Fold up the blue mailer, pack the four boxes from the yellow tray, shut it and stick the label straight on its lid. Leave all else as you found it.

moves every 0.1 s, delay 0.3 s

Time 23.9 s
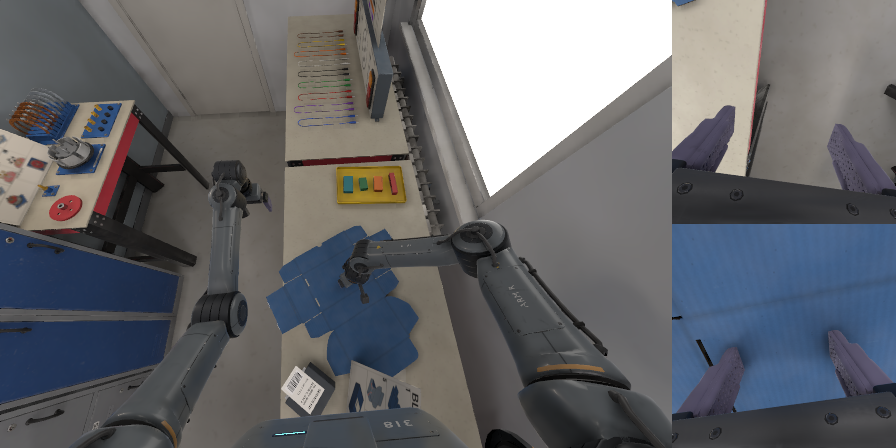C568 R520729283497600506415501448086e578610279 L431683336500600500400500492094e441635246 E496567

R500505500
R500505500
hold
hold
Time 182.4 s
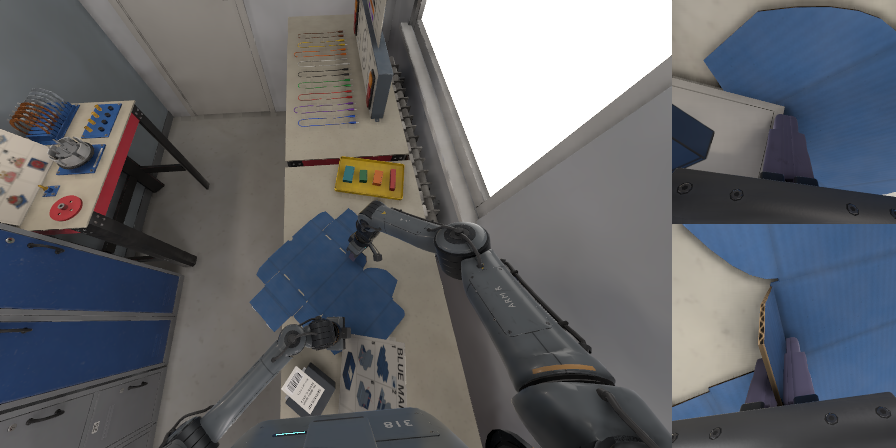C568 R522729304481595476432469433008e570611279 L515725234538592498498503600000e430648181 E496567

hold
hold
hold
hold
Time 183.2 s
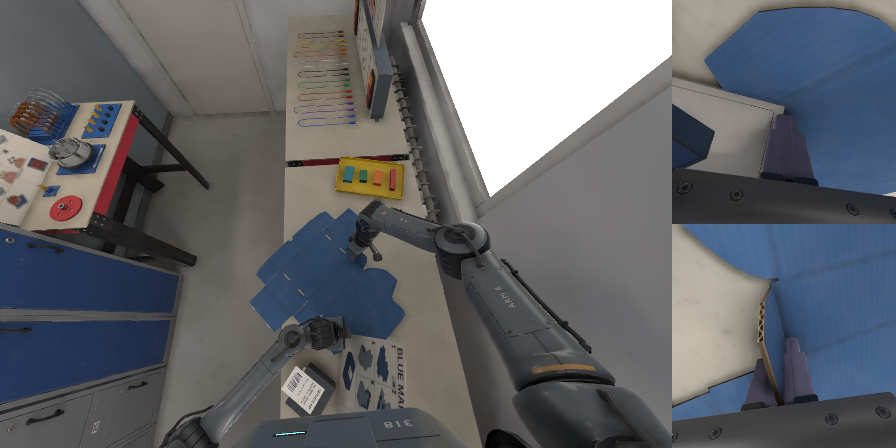C568 R522729304481595476432469433008e569611279 L515725234538592498498503600000e430648181 E496567

hold
hold
hold
hold
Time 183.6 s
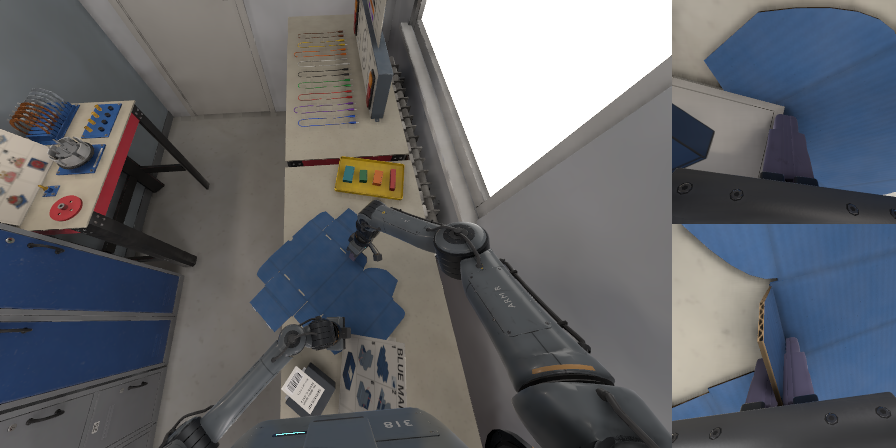C568 R522729304481595476432469433007e569611279 L515725234538592498498503600000e430648181 E496567

hold
hold
hold
hold
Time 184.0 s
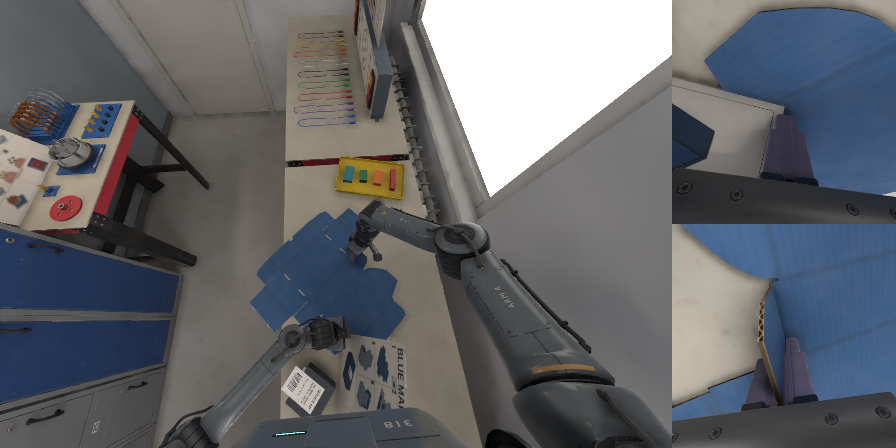C568 R522729304481595476432469433007e569611279 L515725234538592498498503600000e430648181 E496567

hold
hold
hold
hold
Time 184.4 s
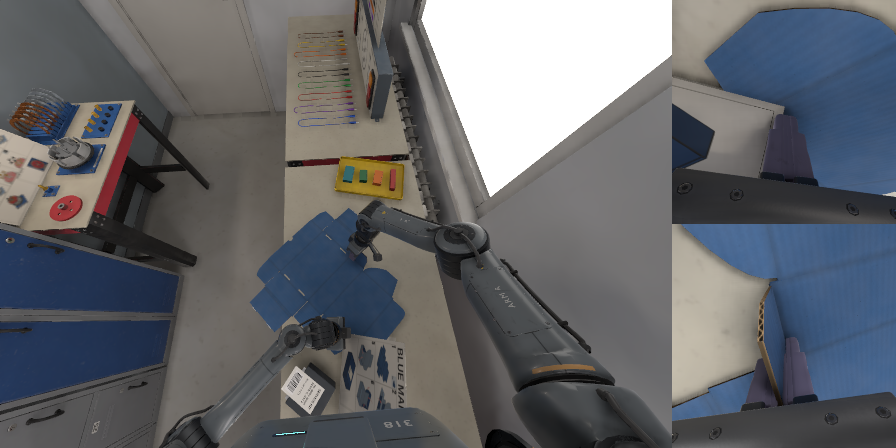C568 R522729304481595476432469433007e569611279 L515725234538592498498503600000e430648181 E496567

hold
hold
hold
hold
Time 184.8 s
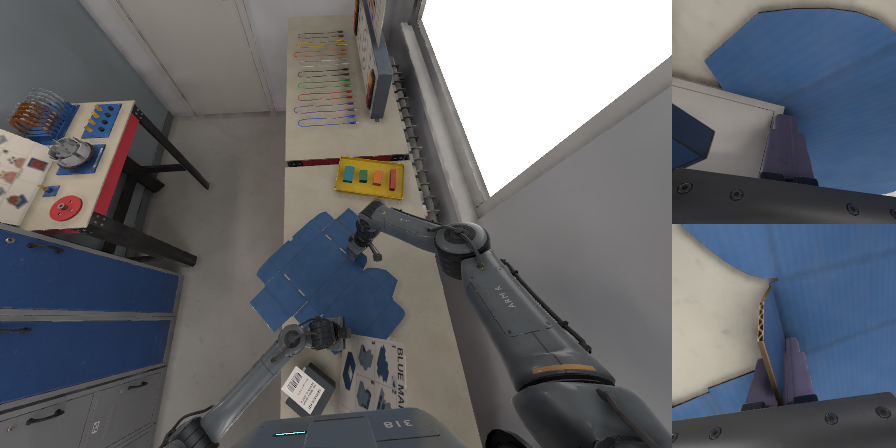C568 R522729304481595476432469433007e569611279 L515725234538592498498503600000e430648181 E496567

hold
hold
hold
hold
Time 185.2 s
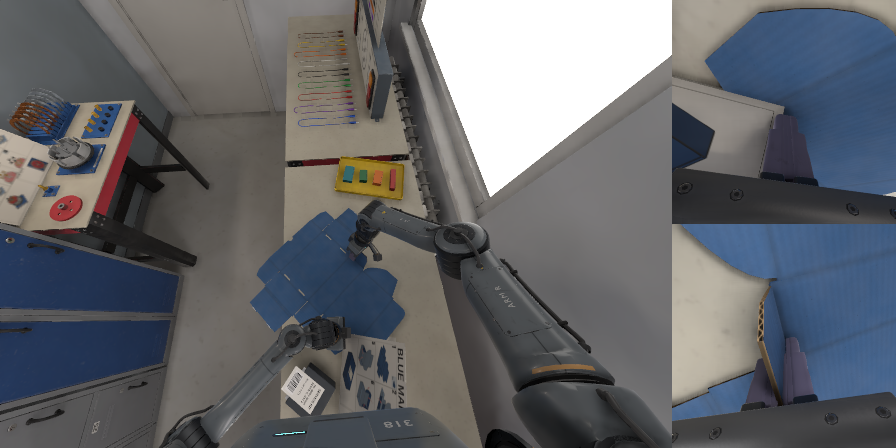C568 R522729304481595476432469433007e569611279 L515725234538592498498503600000e430648181 E496567

hold
hold
hold
hold
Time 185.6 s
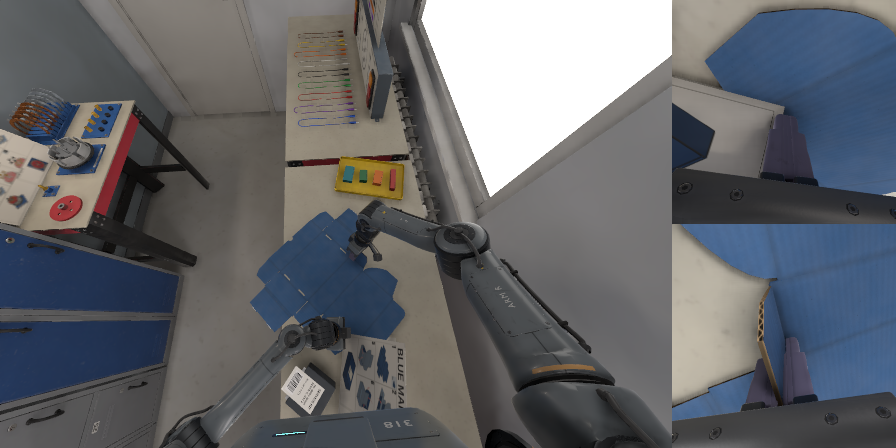C568 R522729304481595476432469433007e569611279 L515725234538592498498503600000e430648181 E496567

hold
hold
hold
hold
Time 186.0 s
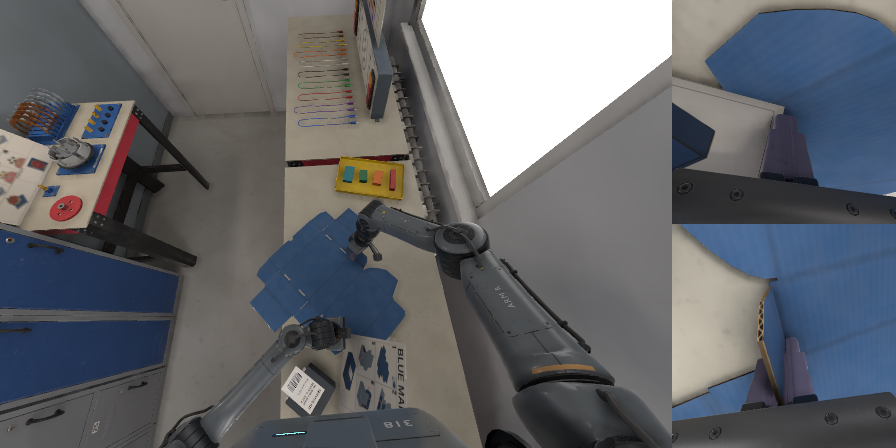C568 R522729304481595476432469433007e569611279 L515725234538592498498503600000e430648181 E496567

hold
hold
hold
hold
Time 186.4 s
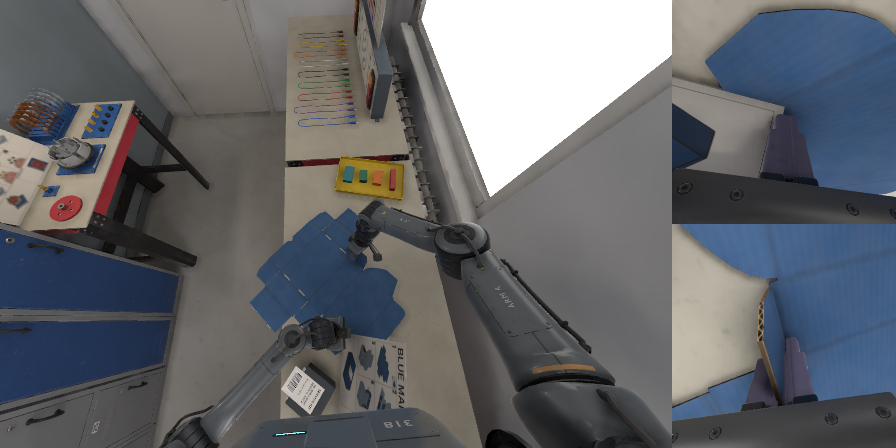C568 R522729304481595476432469433007e569611279 L515725234538592498498503600000e430648181 E496567

hold
hold
hold
hold
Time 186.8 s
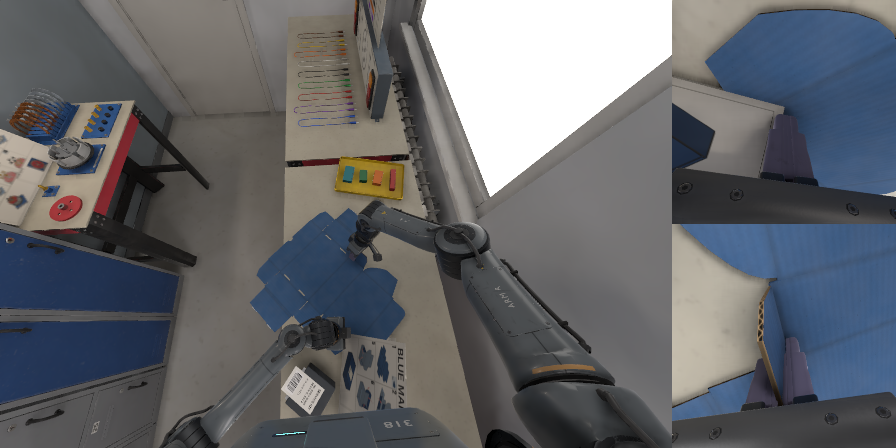C568 R522729304481595476432469433007e569611279 L515725234538592498497503600000e430648181 E496567

hold
hold
hold
hold
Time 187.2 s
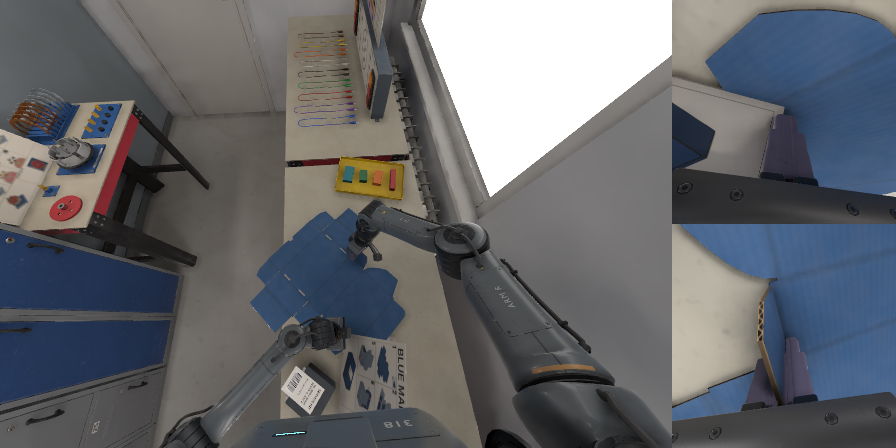C568 R522729304481595476432469433007e569611279 L515725234538592498497503600000e430648181 E496567

hold
hold
hold
hold
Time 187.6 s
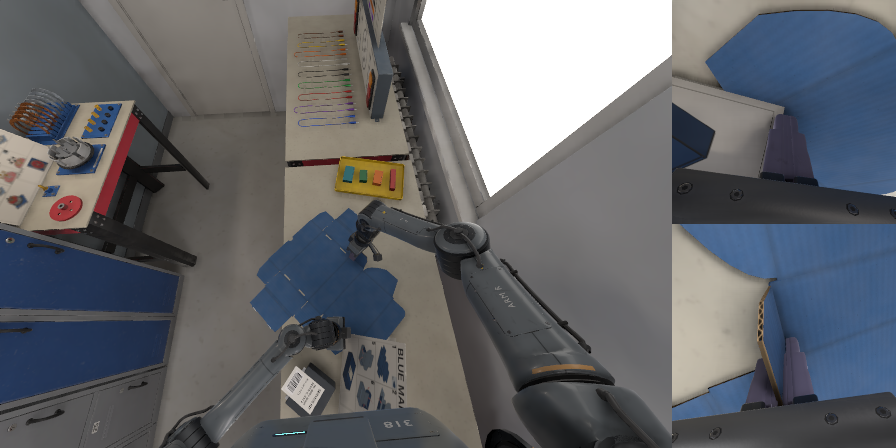C568 R522729305481595476432469433007e569611279 L515725234538592498497503600000e430648181 E496567

hold
hold
hold
hold
hold
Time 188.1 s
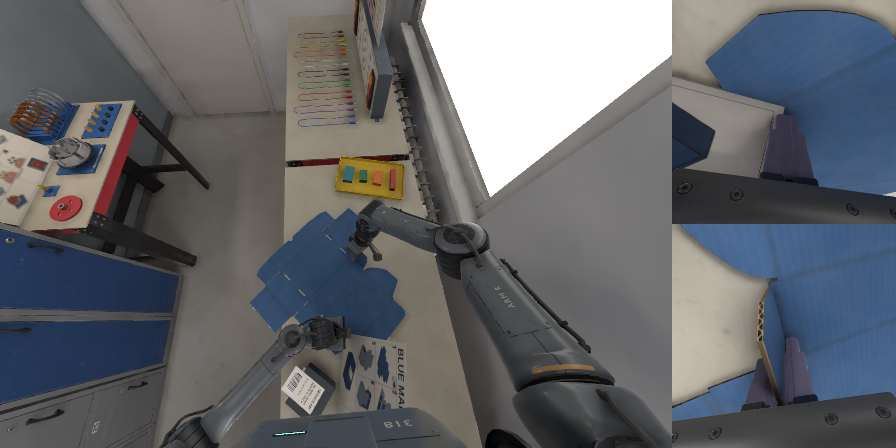C568 R522729305481595476432469433007e569611279 L515725234538592498497503600000e430648181 E496567

hold
hold
hold
hold
